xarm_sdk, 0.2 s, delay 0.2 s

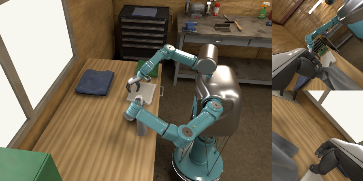R 610 -12 987, -2 0 -100, 98 18 -2, 35, tips 15 22 124, 21 72 125, 4 72 125. L 525 243 1078, 2 -37 -93, -3 93 -37, 0, tips 16 -42 123, 21 -59 126, 3 -53 124. Base. Camera 409 1161 1979, 12 -76 -64, -99 -16 1
right.set_servo_cartesian([609.9, -11.7, 987.3, -178.9, -0.1, 100.6])
right.set_gripper_position(310)
right.move_thumb(15.0, 21.6, 124.2)
right.move_index(21.0, 71.6, 125.2)
right.move_middle(4.4, 71.6, 125.4)
left.set_servo_cartesian([525.2, 243.4, 1077.7, -158.1, 0.3, -177.7])
left.set_gripper_position(0)
left.move_thumb(15.9, -42.1, 122.6)
left.move_index(21.1, -58.6, 125.7)
left.move_middle(2.7, -53.5, 124.0)
base.move(0.0, 0.0, 0.0)

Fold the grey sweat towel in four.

right.set_servo_cartesian([630.4, 39.8, 945.3, -175.0, -0.2, 103.3])
right.set_gripper_position(306)
right.move_thumb(15.2, 21.0, 124.2)
right.move_index(21.0, 71.3, 125.2)
right.move_middle(4.3, 72.0, 125.4)
left.set_servo_cartesian([525.1, 243.2, 1077.9, -158.0, 0.3, -177.7])
left.move_thumb(20.4, -75.2, 103.5)
left.move_index(19.5, -31.2, 111.9)
left.move_middle(4.6, -43.3, 118.3)
